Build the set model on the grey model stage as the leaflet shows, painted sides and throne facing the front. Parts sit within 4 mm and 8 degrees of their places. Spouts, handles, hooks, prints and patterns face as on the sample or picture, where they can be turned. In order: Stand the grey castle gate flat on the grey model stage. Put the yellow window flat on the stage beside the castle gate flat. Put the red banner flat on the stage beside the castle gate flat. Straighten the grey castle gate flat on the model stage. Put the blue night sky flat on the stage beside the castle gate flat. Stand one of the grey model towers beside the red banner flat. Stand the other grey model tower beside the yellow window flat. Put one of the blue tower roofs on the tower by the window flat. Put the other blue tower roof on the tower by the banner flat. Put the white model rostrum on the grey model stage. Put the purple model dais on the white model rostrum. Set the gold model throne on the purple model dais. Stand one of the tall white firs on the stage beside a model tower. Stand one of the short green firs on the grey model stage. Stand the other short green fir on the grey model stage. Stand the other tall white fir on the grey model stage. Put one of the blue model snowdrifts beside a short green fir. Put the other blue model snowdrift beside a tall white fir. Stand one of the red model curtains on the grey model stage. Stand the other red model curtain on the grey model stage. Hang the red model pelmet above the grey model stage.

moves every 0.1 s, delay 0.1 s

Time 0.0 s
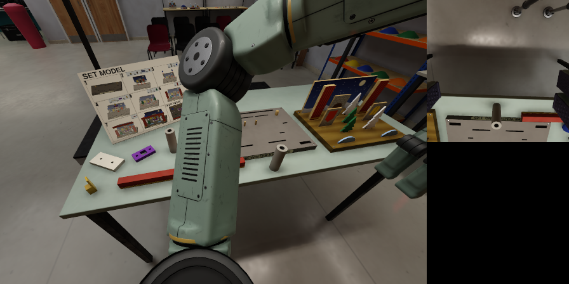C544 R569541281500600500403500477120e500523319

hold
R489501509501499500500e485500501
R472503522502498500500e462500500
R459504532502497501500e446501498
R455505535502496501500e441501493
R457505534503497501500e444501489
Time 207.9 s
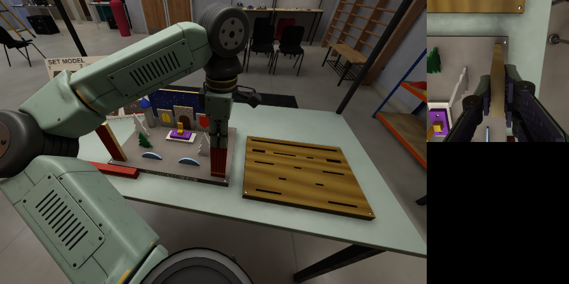C544 R503572331500600500481500402013e426543295

R500503500
hold
hold
hold
R500504500
R500507500
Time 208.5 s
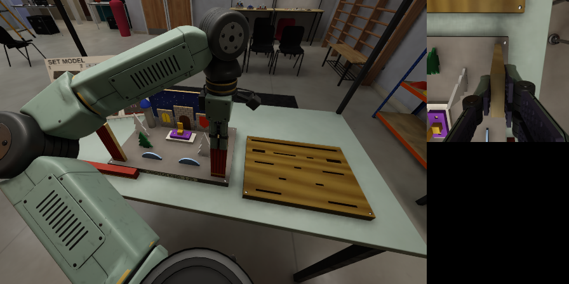C544 R503574331500600500481500402013e426544295

R500507500
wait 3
R500500500500500500510
R500500500500500500509
hold
hold
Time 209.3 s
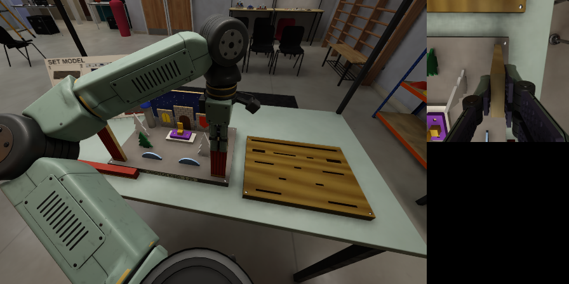C544 R503576331500600500481500402013e426545295

hold
hold
hold
hold
hold
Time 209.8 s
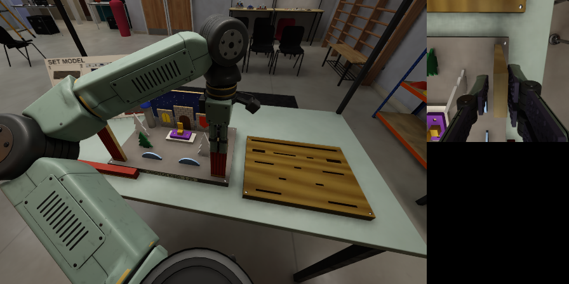C544 R503576331500600500481500402022e426545295

hold
hold
hold
hold
hold
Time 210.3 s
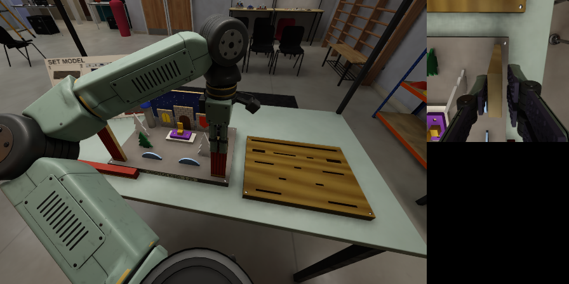C544 R503576331500600500481500402022e426545295

R499479500
R495462500
R478466501e496483481
R459484502500500500519e483492467
R447498502e477498458
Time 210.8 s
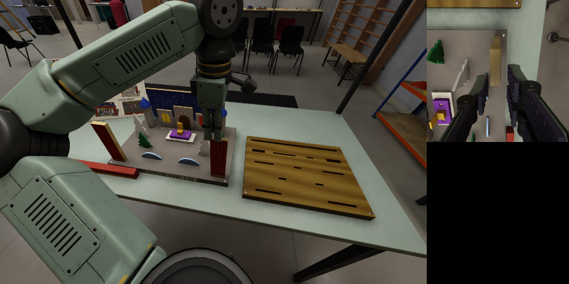C544 R497565331500600500481500402022e426540292

R444503502e477500455
R445506500e482497453
R444507499e484503458
R444507498e487504461
R444507499e490503464
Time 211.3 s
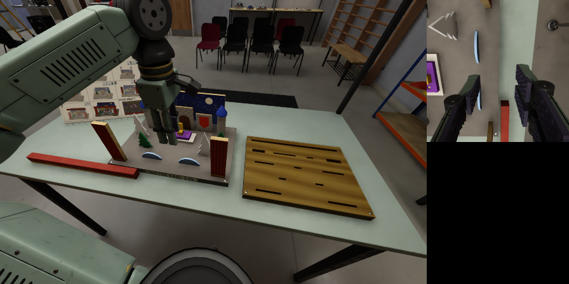C544 R469567332501600500481500402041e415540270

R444507498e494498464
R444507498e496498467
R445506499e496503475
R446506500500499501500e496507483
R446507501e500499483
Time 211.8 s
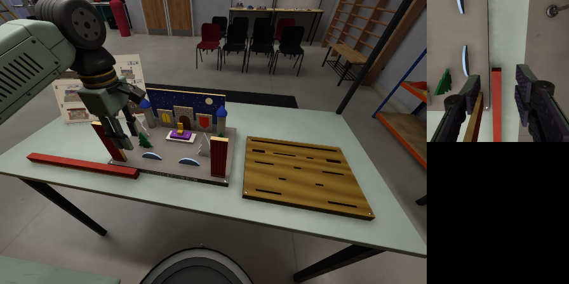C544 R440570331501600500481500402041e411542253

R444507503e500498487
R444506505e499502494
R445507507
R446510509
R448514511
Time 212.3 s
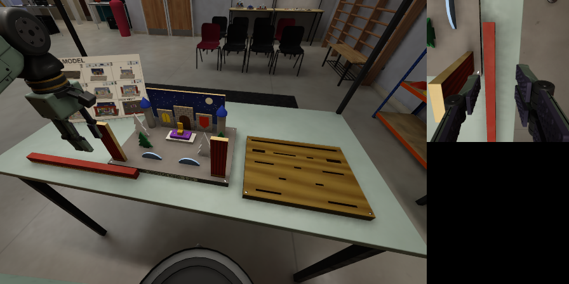C544 R411574333501600500481500402041e410543248

R451522513
R456530515e498508513
R459535516e499505514
R461535517e499508518
R467534516
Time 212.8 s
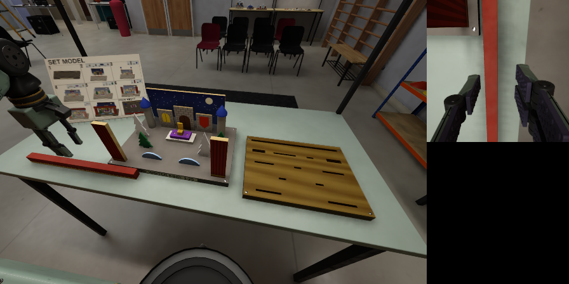C544 R387587340501600499481500402041e409548254

R476531514
R488520509
R496508505
hold
hold
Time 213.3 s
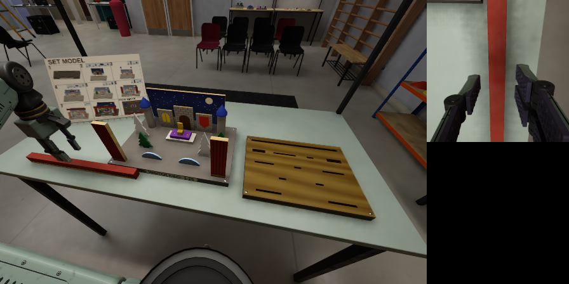C544 R378597344500600500481500402041e408554261

hold
hold
R501511500
R501522500
R500530500
R500528500
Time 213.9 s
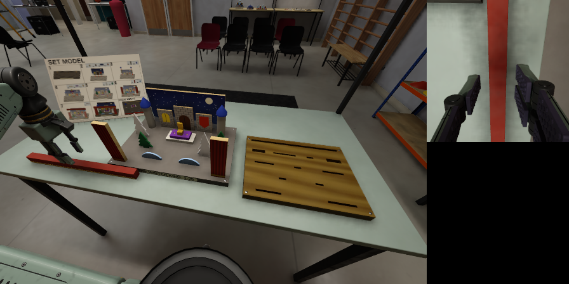C544 R379602344500600500481500402041e408556260

R500528500
R500527500
R500518501
hold
hold
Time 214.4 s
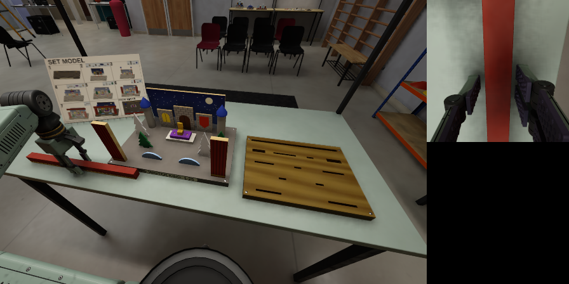C544 R379615344500600500482500402041e406562258

hold
R500500500500500500460
hold
hold
hold
hold
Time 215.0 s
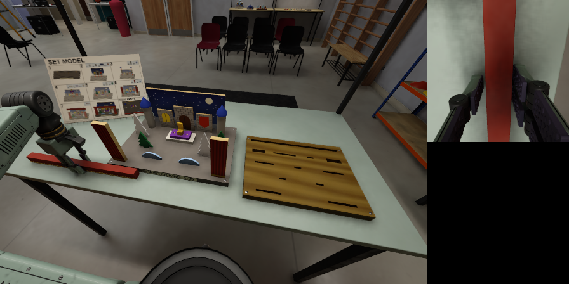C544 R379615344500600500482500402030e406562259

hold
hold
hold
hold
hold
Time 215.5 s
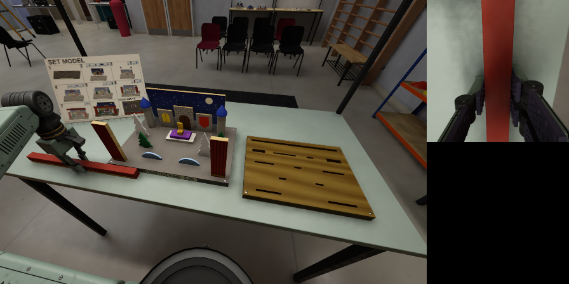C544 R379615344500600500482500402025e406562259

R505481496
R512463492
R520452488
R527455486
R531456486
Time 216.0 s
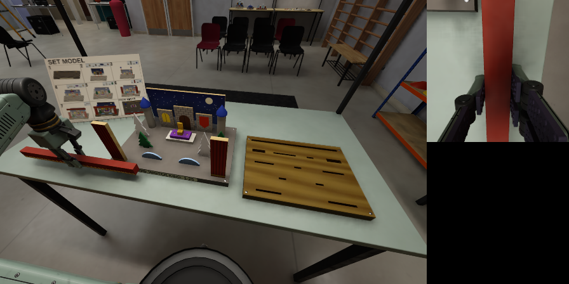C544 R383604342500600500482500402025e407556255

R534456487
R535457490
R536458493
R536459496
R539459498
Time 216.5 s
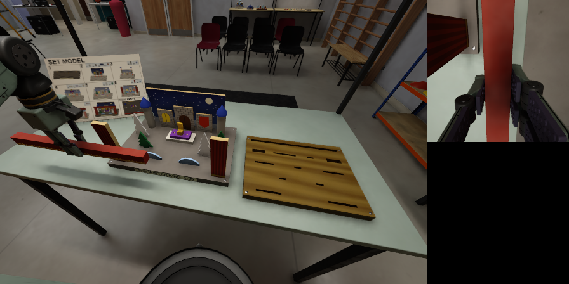C544 R400582336499600500482500402025e410545249

R542462501
R544468503e507485510
R548477506e505490513
R553485507e505492515
R555490509e505495518
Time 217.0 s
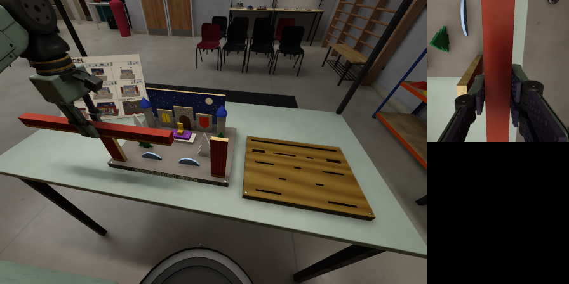C544 R422565336500600500482500402025e414536252

R554492509500501499500e506494520
R555493508e509490519
R552496505e510488516
R542506503e506494512
R529515501
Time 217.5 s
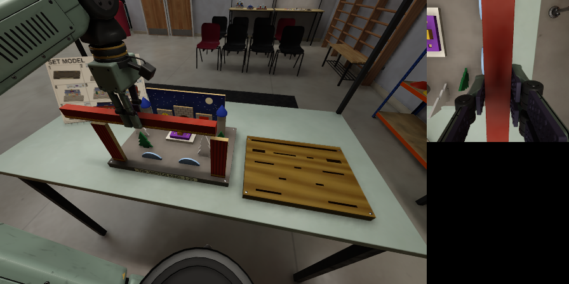C544 R450561340500600500481500402025e418531261

R515514500
hold
hold
hold
R500502500
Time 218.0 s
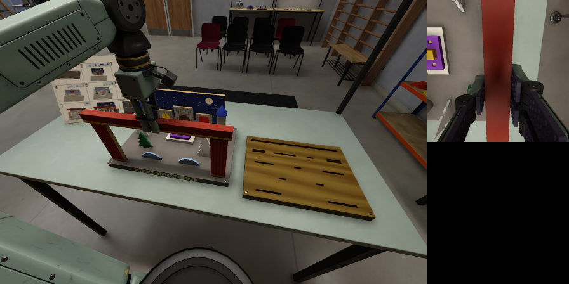C544 R458565340500600500481500402025e418531263

R500504500
R500505500
R499504500
R499504500
R500504500
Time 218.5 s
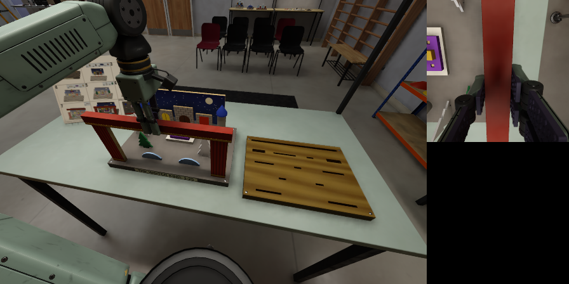C544 R458567340500600500481500402025e418532263

R500503500
hold
hold
hold
R500502500
R500505500
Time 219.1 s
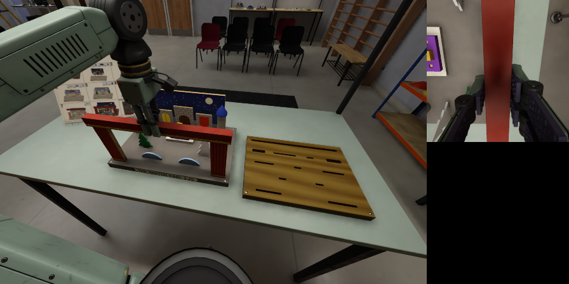C544 R458569340500600500481500402025e417532263

hold
hold
hold
R500501500500500500510
R500501500500500500508
R500500500
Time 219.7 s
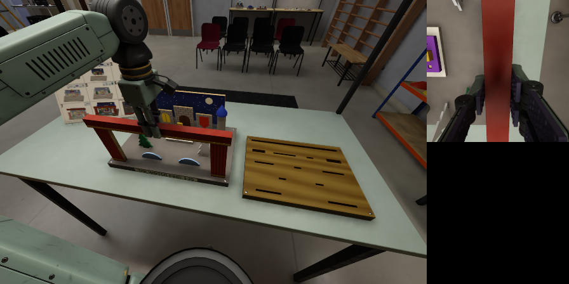C544 R458570340500600500481500402025e417533263

hold
hold
hold
R500479499
R499461495
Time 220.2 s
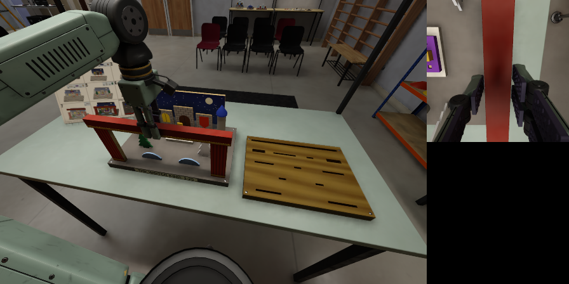C544 R458570340500600500481500402033e417533263

R496464478502500499500e500494484
R492482459502500499537e488510467
R489496447e483521460
R489501444499500500500e487520458
R490503449497500501500e492515459
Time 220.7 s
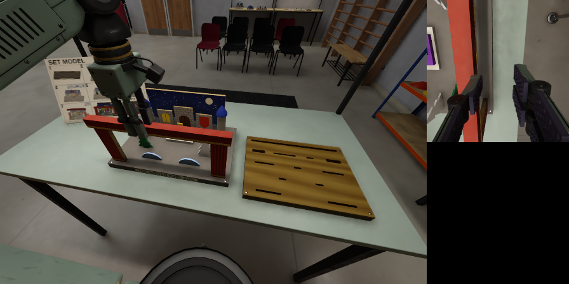C544 R455558326501600503481503402039e415534252

R491503455e499506459
R495502473e502499472
R498502488
hold
hold
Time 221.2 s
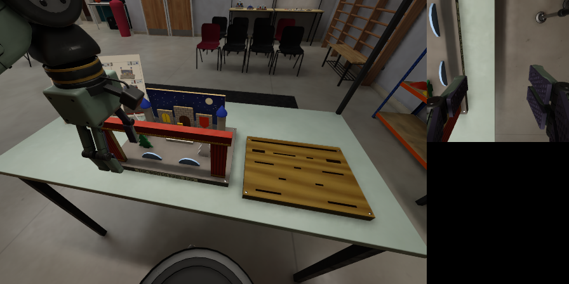C544 R452559308500600501481501402070e414538236

hold
hold
hold
hold
hold
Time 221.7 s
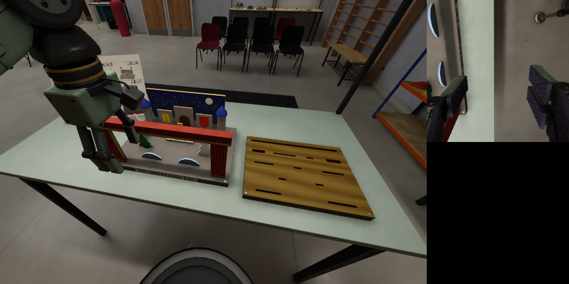C544 R452559308500600500481500402070e414538236

hold
hold
hold
hold
hold
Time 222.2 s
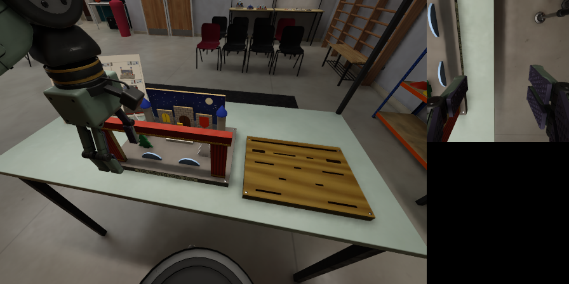C544 R451559308500600500481500402070e414538236

done
